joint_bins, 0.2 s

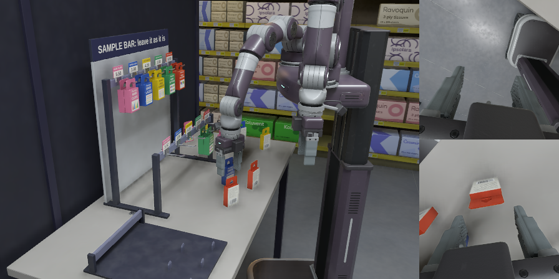R joints -56 73 13 59 -1 34 -74, 344 222 933, 1 0 -100, 76 64 1, 66. L joints 72 -2 60 109 -1 13 -71, 135 420 1069, 0 0 -100, 0 -100 0, 66. Torso joints 915. Base. Camera 403 1412 1480, 1 -94 -35, -100 -1 1

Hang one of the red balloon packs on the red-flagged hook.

126 137 125 120 130 132 128 171 128 128 128 128 128 128 128 179 128 128 128 128
